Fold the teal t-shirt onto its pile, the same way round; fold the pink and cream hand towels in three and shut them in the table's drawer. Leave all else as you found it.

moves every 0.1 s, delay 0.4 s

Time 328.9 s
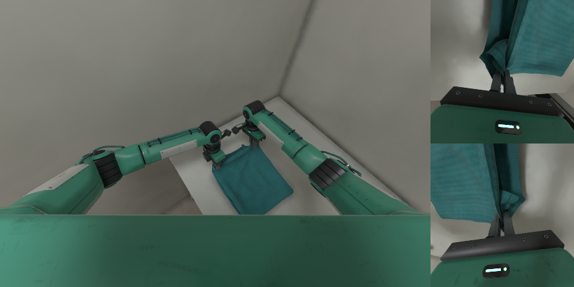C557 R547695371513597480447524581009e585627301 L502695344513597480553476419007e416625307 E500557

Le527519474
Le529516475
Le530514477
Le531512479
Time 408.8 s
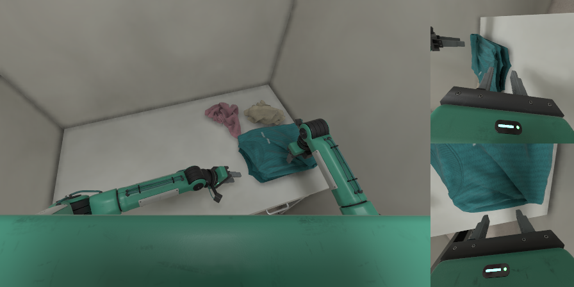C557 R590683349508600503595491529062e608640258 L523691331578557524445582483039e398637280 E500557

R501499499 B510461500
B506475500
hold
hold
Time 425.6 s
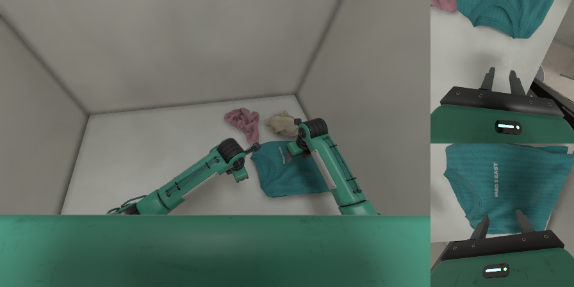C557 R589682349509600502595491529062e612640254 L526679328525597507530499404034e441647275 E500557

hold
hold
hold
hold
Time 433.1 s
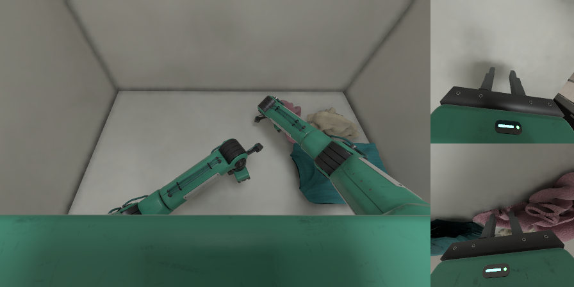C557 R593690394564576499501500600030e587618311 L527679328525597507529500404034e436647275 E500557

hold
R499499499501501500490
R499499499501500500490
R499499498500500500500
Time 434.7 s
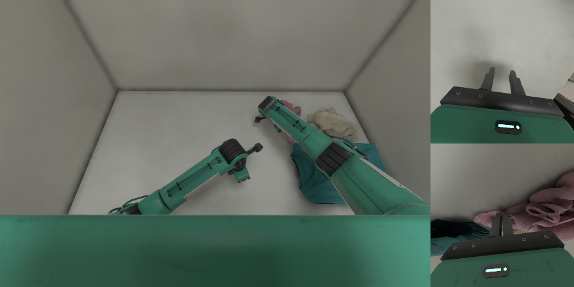C557 R593689394564577499501500600005e588618310 L527679328525597507529500404034e437647275 E500557

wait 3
R494485499502500502500 L491493501500502499500
R488473498503499505500 L483486503501505497500
R486468497503499506500 L479483503501506496500
R486468497502499505500 L480484502500506496500
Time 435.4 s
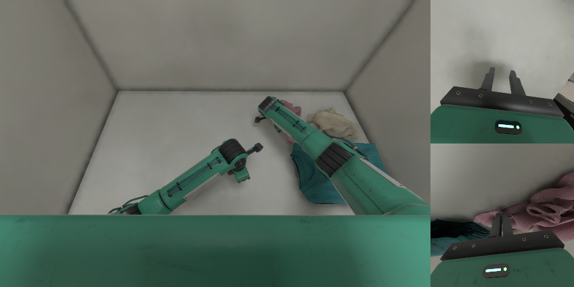C557 R593690394564577499501500600004e588618310 L527679328525597507529500404034e437647275 E500557

R486467498502499505500 L480485503500506497500
R485467498503499506500 L480485504501506497500
R485466497503500506500 L481485504501506497500
R484464496503499505500 L482485504500505497500
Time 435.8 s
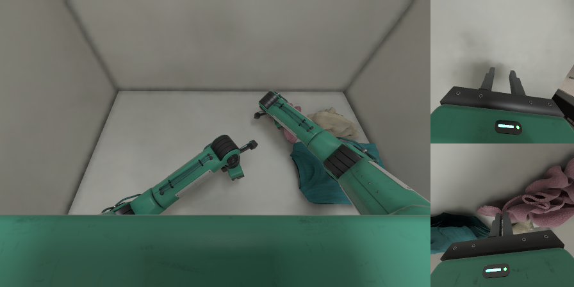C557 R589681393559580503499497600004e594618308 L521674329528596507524500403034e430647276 E500557

R484463497505497506500 L482485503500505497500
R483462498507496507500 L482485504501506497500
R483461498508495507500 L482485504501506497500
R482460497508495507500 L482485504500506496500
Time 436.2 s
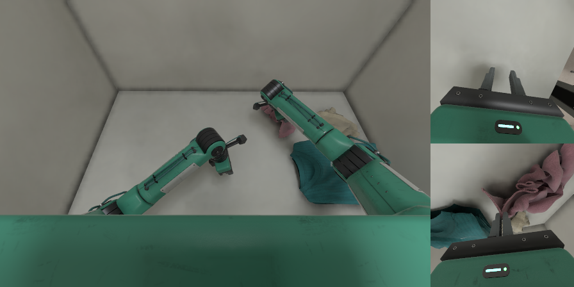C557 R583667392552585507499493600004e599616306 L513668331534594505515500401034e422645277 E500557

R481458497508495507500 L483485504500506496500
R481457497508495506500 L484486504501505497500
R481456497508495506500 L484486504501501496500
R481457496508495507500 L485486505501496494500
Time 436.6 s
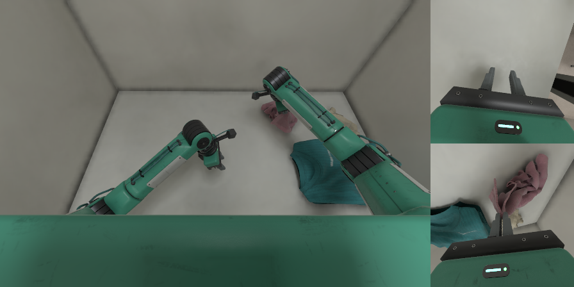C557 R576650392543588518494483598004e604615305 L505662333538592502507500400034e415643279 E500557

R480456496508495507500 L485486506502494494500
R480457496508495507500 L485486506502494494500
R479458497508495507500 L486486506502494494500e492501490
R480457497509495507500 L485486506502494494503
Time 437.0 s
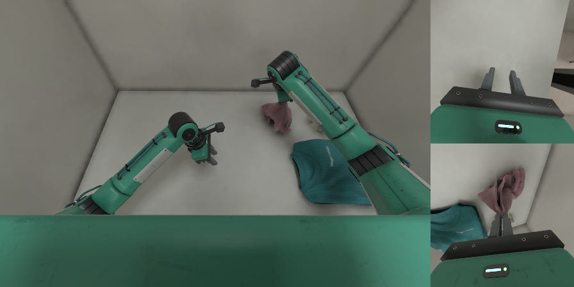C557 R568632391532589531489471595004e607612305 L498656336543590501501500400034e408641280 E500557

R480459496509494507500 L485486506502494494500
R480459496509494507500 L485485507502493494500
R480461496508495506500 L486486507502494494500
R481461496508495505500 L486486507502494494500
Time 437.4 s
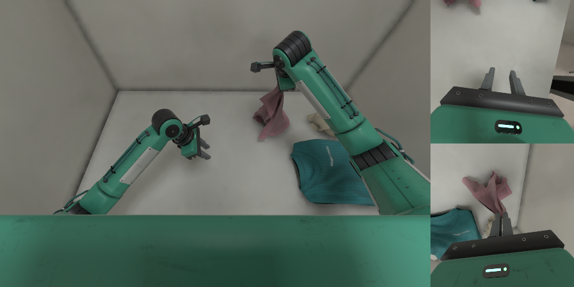C557 R560614390520587544486458590004e607610308 L492650339551586507510503400034e403641276 E500557

R481462497508494505500 L486486507502494494500
R481463497508494505500 L487486506502494494500
R481463496508495504500 L487486506502494494500
R481463495507495504500 L487486507502494494500
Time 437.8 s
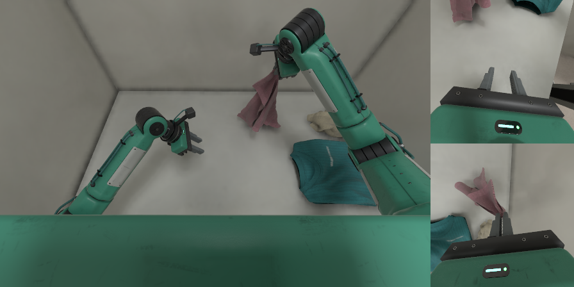C557 R551596388508582556483446582004e605607311 L486644342558580515519504402037e398641271 E500557

R481463496508494505500 L486486507502494494500
R481464496508494505500 L487487507502494494500e499502493
R482464496508494505500 L488487507502494494500e500502493
R481465496508494504500 L488486507502494494500e499501494
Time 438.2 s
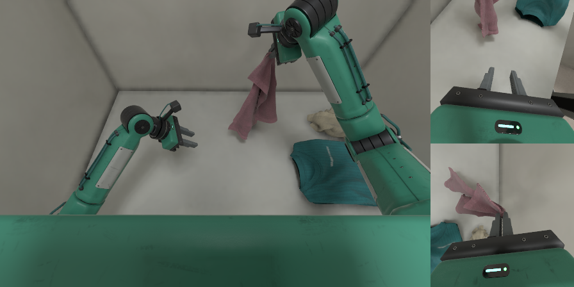C557 R543580387497576565481436574004e602602316 L480638345563574522528504404037e395640267 E500557

R481465496508495504500 L487486508502494495500e499501495
R481465495508495505500 L488486508502494494503
R481466495508494505500e486492509 L488487508502494494500
R481466495508494505500 L488487507502494494500
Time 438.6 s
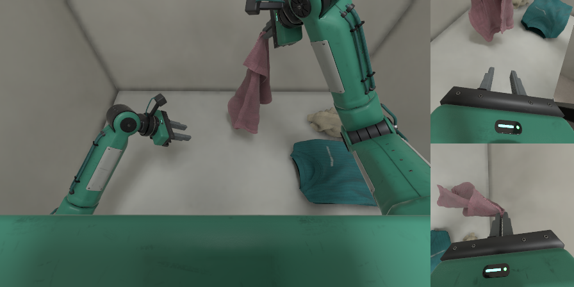C557 R535565386486567573480426565004e598597321 L474632349568567530537504407037e394641264 E500557

R481466496508494505500 L489487507502494494500
R482467496508495505500 L489487508502494494500
R482468495508495505500 L489487508502493494500
R483470495508495504500 L490488507502494495500
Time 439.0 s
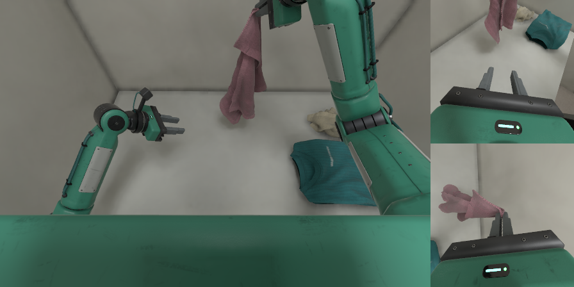C557 R527552385477559578480419556004e593593325 L470627352570561537545503411040e393641261 E500557

R490481496505496503500 L495492504502497497500
L499497501
R501499499
hold
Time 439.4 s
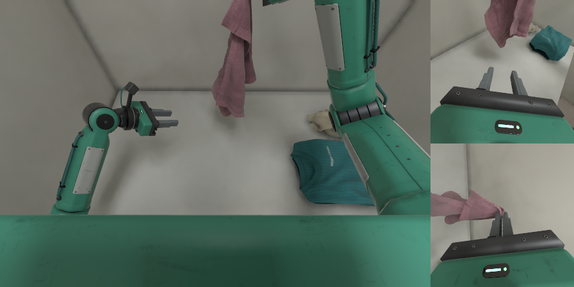C557 R518536383466547582482412543004e587587329 L464621357571553546554500416040e394642259 E500557

hold
hold
R501499497
hold
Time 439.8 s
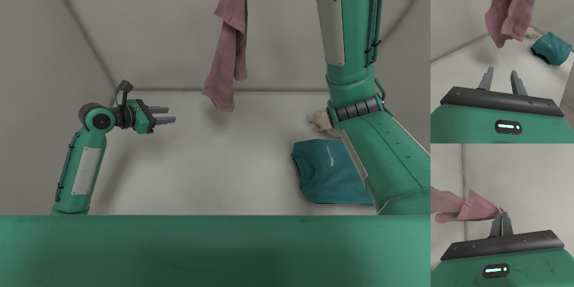C557 R515531383462542582483409539004e586586330 L462619358572550549556500417040e394642258 E500557

hold
hold
hold
hold
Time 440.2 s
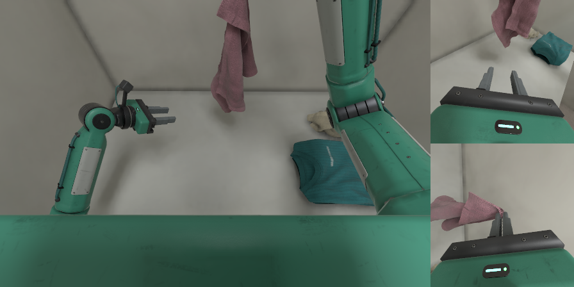C557 R515531382462542582482409539004e586586330 L462619358572550549556500417040e394642258 E500557

hold
hold
hold
hold
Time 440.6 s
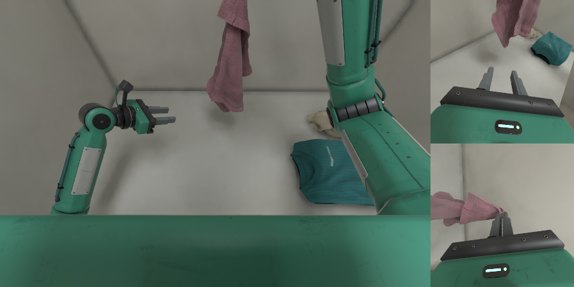C557 R515531382462542582482409539004e586586330 L462619358571550549556500417040e394642258 E500557

hold
hold
hold
hold
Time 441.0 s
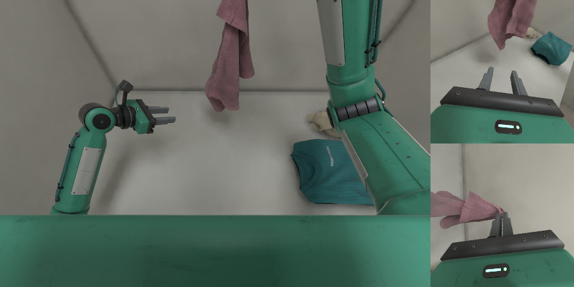C557 R515531382462542582482409539004e586586330 L462619358571550549556500417040e394642258 E500557

hold
hold
hold
hold
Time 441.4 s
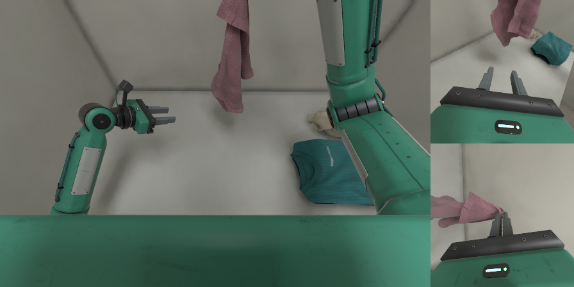C557 R515531382462542582482409539004e586586330 L462619358571550549556500417040e394642258 E500557

hold
hold
hold
hold
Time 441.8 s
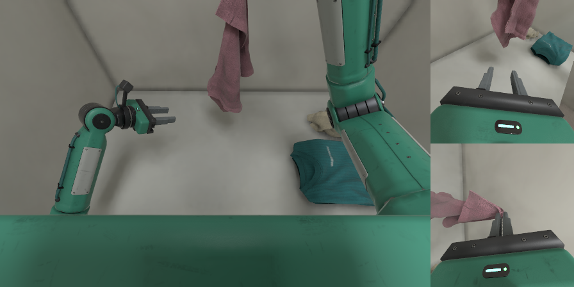C557 R515531382462542582482409539004e586586330 L462619358571550549556500417040e394642258 E500557

hold
hold
hold
hold
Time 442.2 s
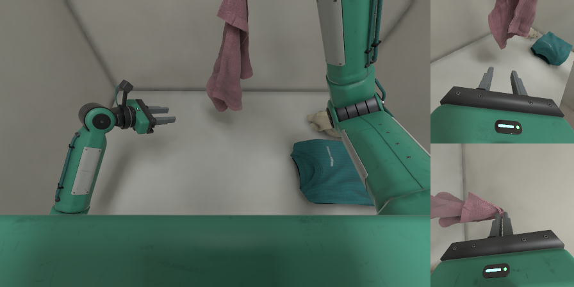C557 R515531382462542582482409539004e586586330 L462619358571550549556500417040e394642258 E500557

hold
hold
hold
hold
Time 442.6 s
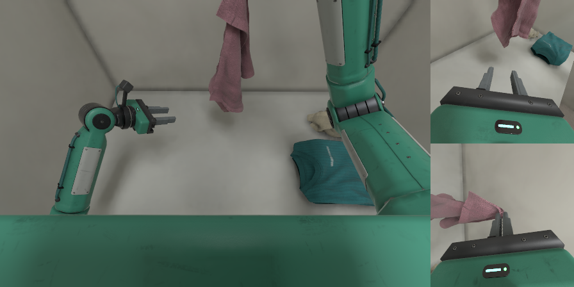C557 R515531382462542582482409539004e586586330 L462619358571550549556500417040e394642258 E500557

hold
hold
hold
hold
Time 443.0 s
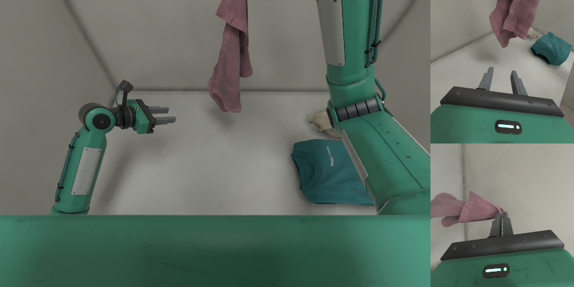C557 R515531382462542582482409539004e586586330 L462619358571550549556500417040e394642258 E500557

hold
hold
hold
hold
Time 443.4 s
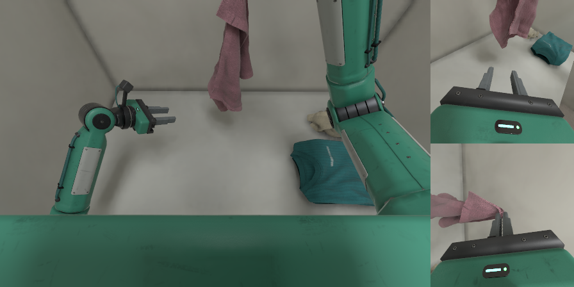C557 R515531382462542582482409539004e586586330 L462619358571550549556500417040e394642258 E500557

hold
hold
hold
hold
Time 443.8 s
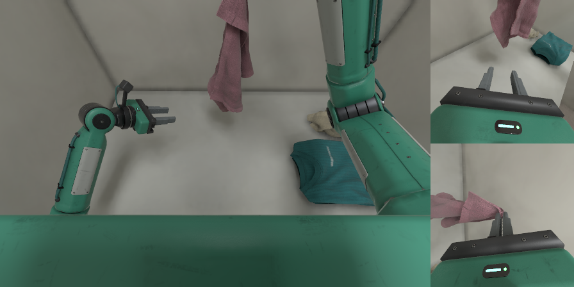C557 R515531382462542582482409539004e586586330 L462619358571550549556500417040e394642258 E500557

hold
hold
hold
hold
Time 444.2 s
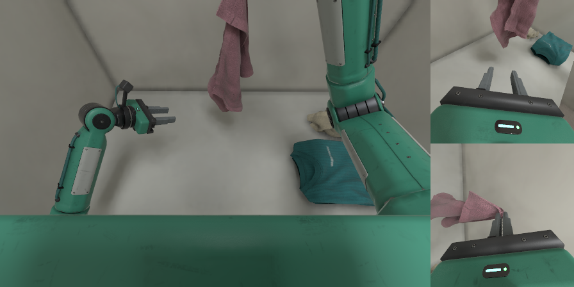C557 R515531382462542582482409539004e586586330 L462619358571550549556500417040e394642258 E500557

hold
hold
hold
hold
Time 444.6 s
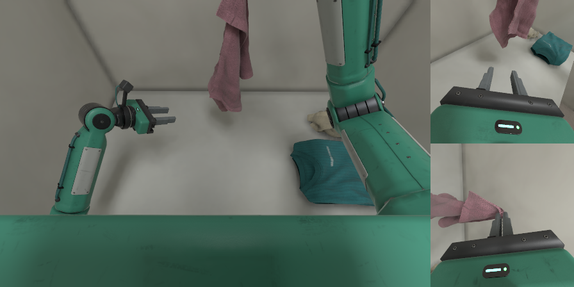C557 R515531382462542582482409539004e586586330 L462619358571550549556500417040e394642258 E500557

hold
hold
hold
hold
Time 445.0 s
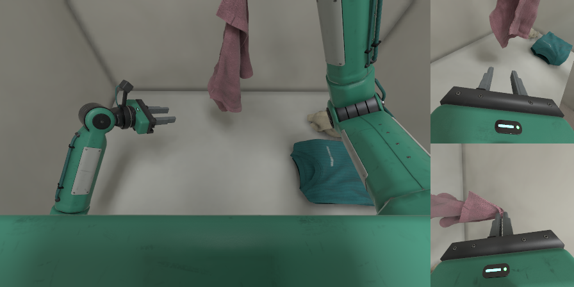C557 R515531382462542582482409539004e586586330 L462619358571550549556500417040e394642258 E500557

hold
hold
hold
hold
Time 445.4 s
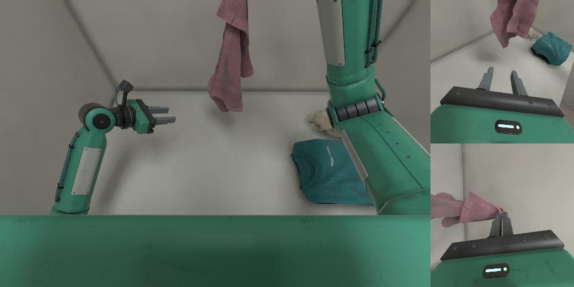C557 R515531382462542582482409539004e586586330 L462619358571550549556500417040e394642258 E500557

hold
hold
hold
hold
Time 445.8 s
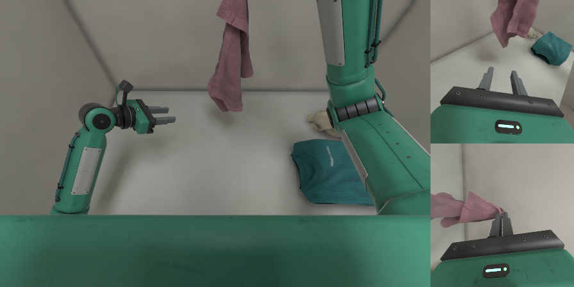C557 R515531382462542582482409539004e586586330 L462619358571550549556500417040e394642258 E500557

E500494
E500473
E500445
E500424
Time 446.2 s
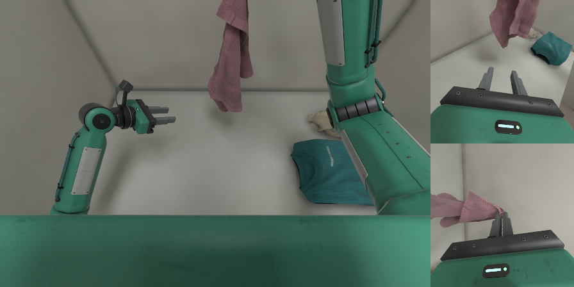C557 R515531382462542582482409539004e586586330 L462619358571550549556500417040e394642258 E500557

E500422
E500443
hold
hold
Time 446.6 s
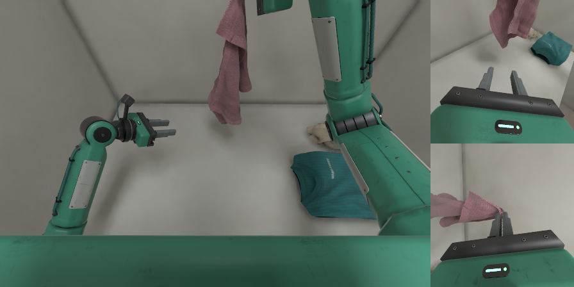C552 R515533381462542582482409539004e586587328 L462621357571550549556500417040e394644257 E500552

hold
hold
hold
hold
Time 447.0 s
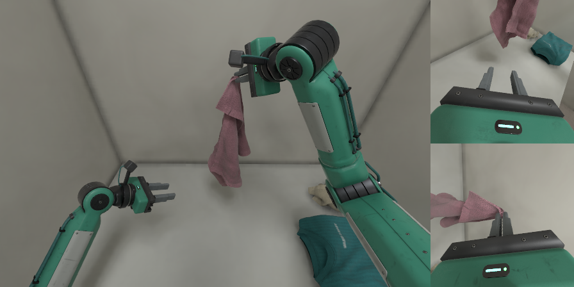C536 R515538377462542582482409539004e586592325 L462625353571550549557500418040e394649253 E500536

hold
hold
hold
hold
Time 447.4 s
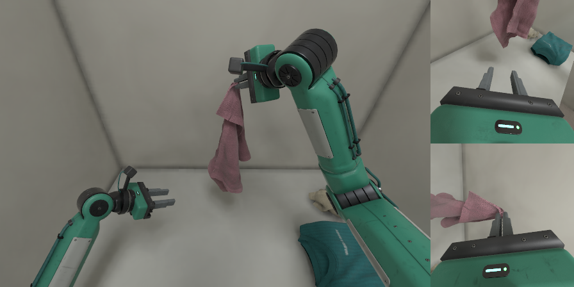C535 R515538377462542582482409539004e586593325 L462626353571550549557500418040e394649253 E500535

hold
hold
L501500500500500499500
L506505505501502493500
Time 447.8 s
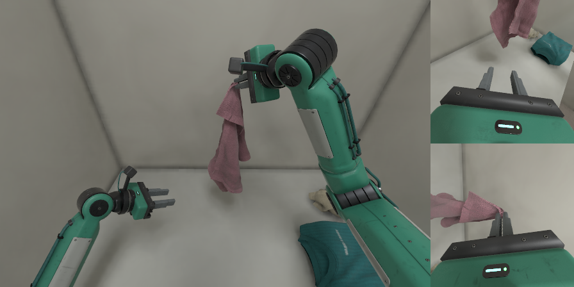C535 R515538377462542582482409539004e586593325 L462626353571550549557500418040e394649253 E500535

L511510511502505487500
L513511513502506484500
L513509513502506483500
L513507512502506483500
L513506512502506483500e527507506
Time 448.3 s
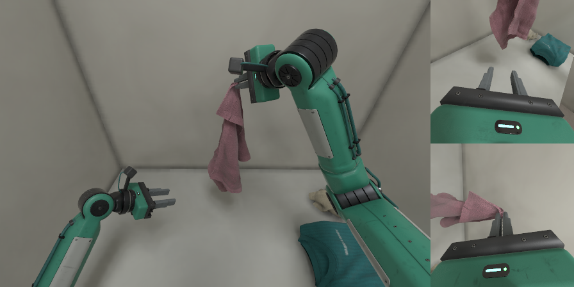C535 R515538377462542582482409539004e586593325 L463627354574547548555498417040e395650253 E500535

L513504511503505484500e529507508
L513502510503505484500
L514502509502506484500
L514501509502506484500
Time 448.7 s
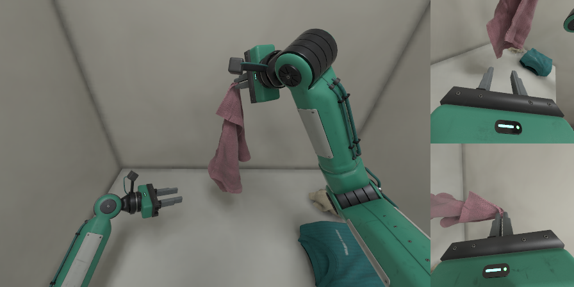C535 R515538377462542582482409539004e586593325 L469631360588525541545488412040e403653253 E500535

L513499508502506484500
L513498507502506483500
L513498506502506483500
L513497505502506484500
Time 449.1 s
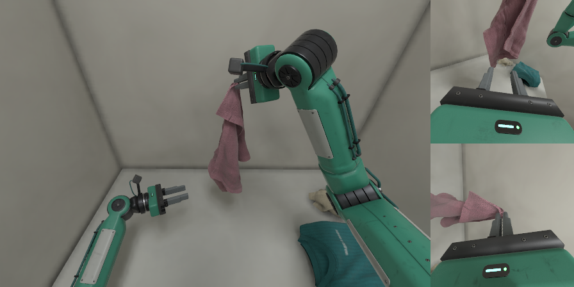C535 R515538377462542582482409539004e586593325 L473633365594503535535482408040e415656256 E500535

L513496504502506484500
L513496504502506484500
L513496503502506484500
L513495502502506485500
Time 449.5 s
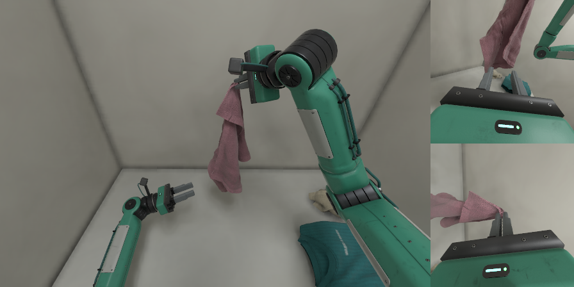C535 R515538377462542582482409539004e586593325 L480633369594475524519477405040e427656262 E500535

L513495502502504490500
L514495502
L515492501
L516490501
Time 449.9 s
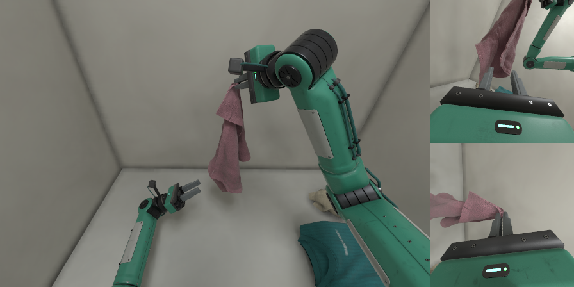C535 R515538377462542582482409539004e585593325 L485632371587453515504477403040e437654269 E500535

L517488501
L517486501
L517484501
L515484500
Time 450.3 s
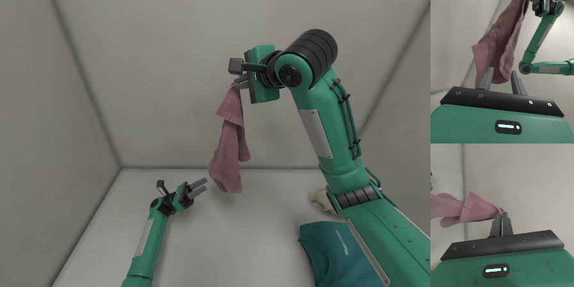C535 R515538377462542582482409539004e585593325 L491630373583445511499478402040e443653273 E500535

L509490499
L503496499
hold
hold
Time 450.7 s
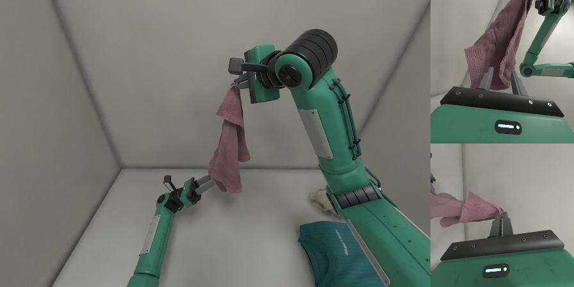C535 R515538377462542582482409539004e585593325 L499624374583445511499478402040e447652274 E500535

hold
hold
hold
hold
hold
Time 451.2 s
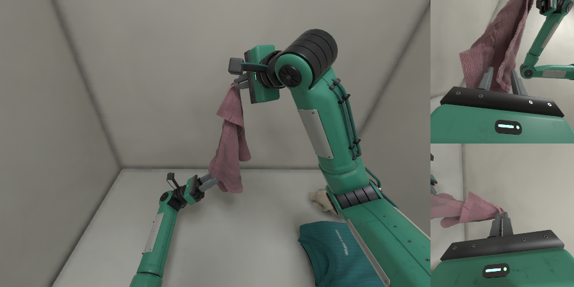C535 R515538377462542582482409539004e585593325 L501622374583445511499478402040e449651274 E500535

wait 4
L500499499500500500490
hold
hold
hold
L499499499500500500490
hold
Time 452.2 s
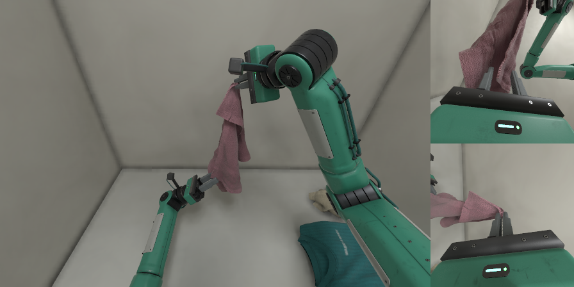C535 R515538377462542582482409539004e585593325 L501622374583445511499478402039e449651274 E500535

L500499500500500500490
hold
hold
L499499499500500500490
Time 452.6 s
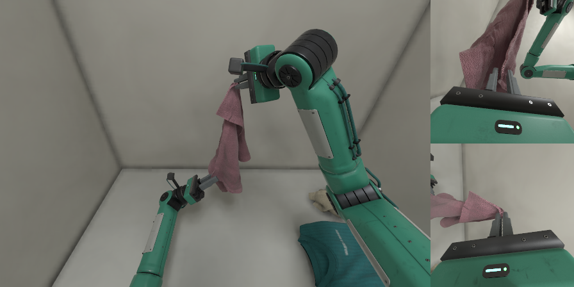C535 R515538377462542582482409539004e585593325 L501622374583445511499478402020e449651274 E500535

hold
hold
hold
L500499499
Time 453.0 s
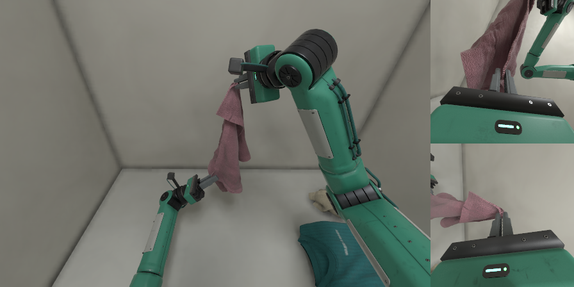C535 R515538377462542582482409539004e585593325 L502622374583445511499478402003e449651274 E500535

hold
hold
hold
hold
